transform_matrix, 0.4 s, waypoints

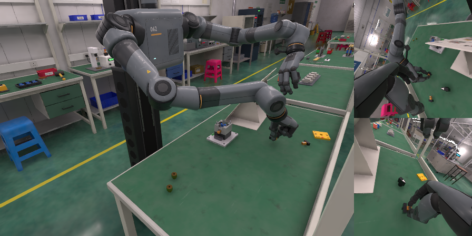R 613 90 724, -13 9 -99, 59 81 -1, 0, tips 16 35 124, 24 57 126, 6 44 66, -13 42 58. L 607 209 892, 38 -2 -93, 17 98 5, 61, tips 17 -8 124, 27 -85 125, 6 -85 125, -13 -40 66. Base. Camera 732 -658 1163, -58 68 -46, 77 63 -5
right matrix: -0.794 0.593 -0.135 0.613 0.587 0.805 0.089 0.090 0.161 -0.009 -0.987 0.724; gripper: 0.000; thumb: 0.016 0.035 0.124; index: 0.024 0.057 0.126; middle: 0.006 0.044 0.066; ring: -0.013 0.042 0.058
left matrix: -0.910 0.168 0.379 0.607 0.175 0.984 -0.015 0.209 -0.375 0.052 -0.925 0.892; gripper: 0.061; thumb: 0.017 -0.008 0.124; index: 0.027 -0.085 0.125; middle: 0.006 -0.085 0.125; ring: -0.013 -0.040 0.066
base: 0.000 0.000 0.000

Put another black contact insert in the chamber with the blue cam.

right matrix: -0.933 0.325 -0.152 0.579 0.322 0.946 0.044 0.085 0.158 -0.008 -0.987 0.739; thumb: 0.018 0.042 0.122; index: 0.023 0.050 0.123; middle: 0.006 0.044 0.068; ring: -0.013 0.042 0.060
left matrix: -0.914 0.153 0.376 0.607 0.159 0.987 -0.016 0.209 -0.374 0.045 -0.926 0.892; middle: 0.006 -0.086 0.125
base: 0.000 0.000 -0.001
